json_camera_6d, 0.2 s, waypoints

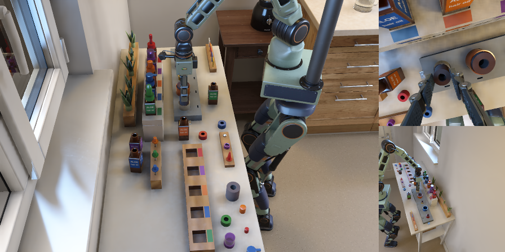R -22 -132 1521, 0 72 70, -6 -69 72, 37. Base. Camera 1067, 0 -72 -69
{"arm": {"position": [-0.022, -0.132, 1.521], "rotation": [-0.998, 0.042, -0.050, -0.065, -0.694, 0.717], "gripper": 0.037}, "base": [0.000, 0.000, 0.000]}

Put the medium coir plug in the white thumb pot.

{"arm": {"position": [-0.021, -0.121, 1.531], "rotation": [-0.998, 0.040, -0.051, -0.064, -0.695, 0.717], "gripper": 0.034}, "base": [0.000, 0.000, 0.000]}
